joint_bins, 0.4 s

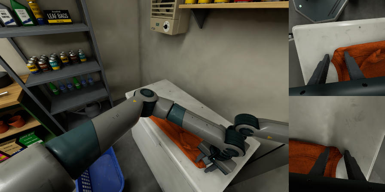R joints 87 67 -111 127 -107 70 111, 446 -348 16, 3 2 -100, -73 -68 -4, 43. L joints 79 -20 -102 91 78 -84 67, 360 -255 15, 3 2 -100, 73 68 4, 43. Torso joints 747. Base. Head 9 40. Camera 138 9 631, 75 12 -65, 15 -99 0

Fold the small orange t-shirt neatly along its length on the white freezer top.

127 125 129 126 128 127 128 59 128 130 129 127 129 128 125 59 128 128 128 128 128 128
